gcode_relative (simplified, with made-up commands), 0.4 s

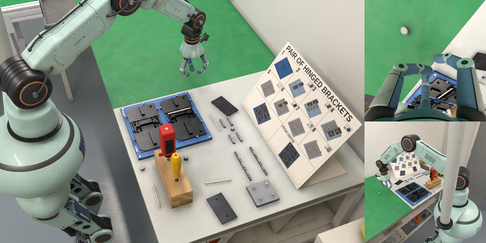R 581 201 860, 0 0 -100, 1 -100 0, 27, tips 0 7 127, 25 14 142, -25 14 142. Base. Camera 116 -956 1927, 23 63 -74, 94 -35 -1

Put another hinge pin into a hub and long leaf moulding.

G91 G1 X-12.6 Y-61.3 Z22.0 A0.0 B-0.2 C-1.5 S23.7
M100 (index) -10.5 -6.1 0.7
M100 (middle) 10.4 -6.1 0.7
